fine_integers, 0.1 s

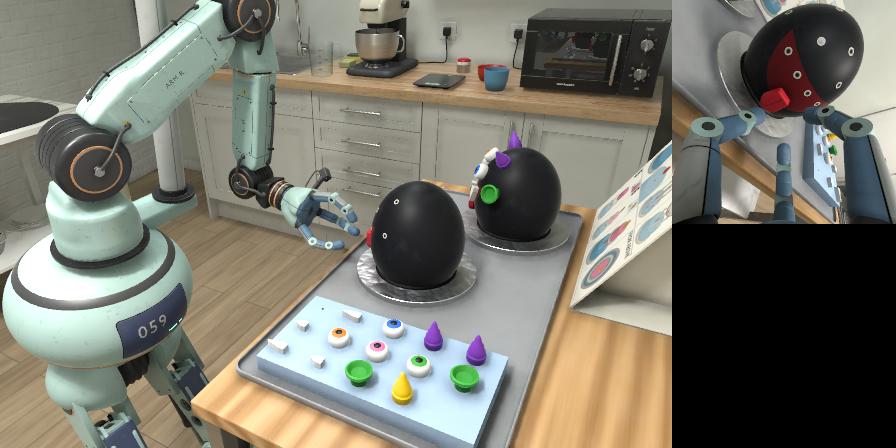R 284 320 72, 97 1 -25, 13 -88 46, 48, tips 0 -32 147, 28 16 147, -28 16 146. Base. Camera 776 -423 561, -51 72 -47, 83 56 -4
28409,31964,7235,21992,5701,17124,4846,0,-3208,14669,2791,1631,14690,-2805,1597,14624,0,0,0

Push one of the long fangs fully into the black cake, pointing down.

28853,30117,7250,23507,5586,15364,4898,0,-3206,14674,2778,1636,14695,-2885,1646,14623,-1,-1,0
